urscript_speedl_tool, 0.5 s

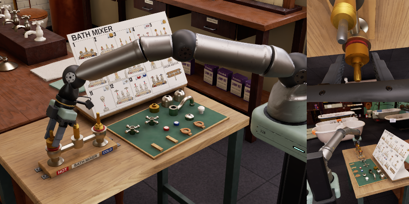R -343 746 1160, -37 88 -28, 61 0 -80, 48. Base. Camera 1680, -1 47 89, 100 1 0

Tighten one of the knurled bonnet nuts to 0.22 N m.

speedl(in_tool([0.000, -0.001, 0.001, 0.20, 0.00, 0.38]), a=5)
rq_move(173)
set_base([0.000, 0.000, 0.000])
